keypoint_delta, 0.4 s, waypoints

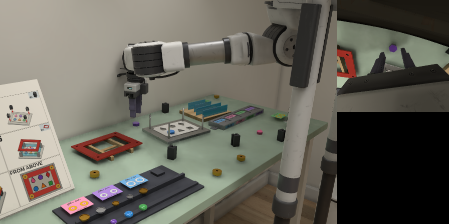R -111 445 1323, 0 100 0, 30 0 95, 43. Base. Camera 499, 1 32 95, 100 -3 0

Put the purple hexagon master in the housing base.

R502537500500500499499500500 B500500500
